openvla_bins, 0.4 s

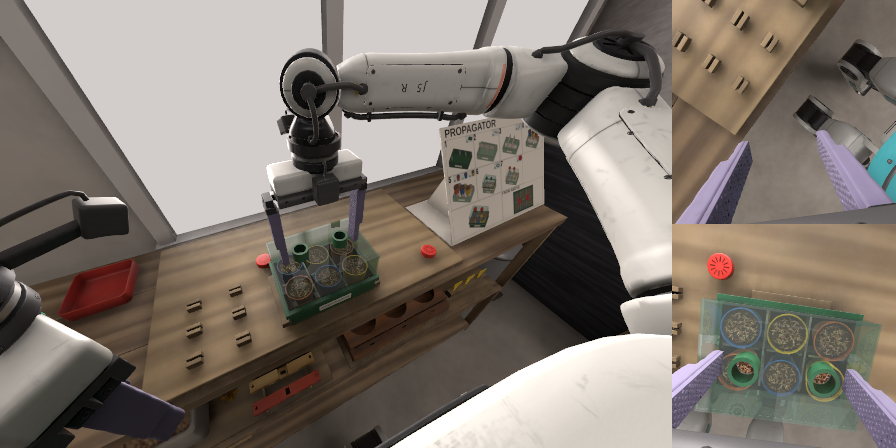R -29 38 421, 0 75 66, 90 -28 32, 128. L -205 189 233, 0 75 66, 94 22 -25, 70. Base. Camera 1245, 0 -75 -66

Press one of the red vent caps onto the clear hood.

125 111 115 128 124 124 255 128 128 128 128 128 128 140 128 128 128
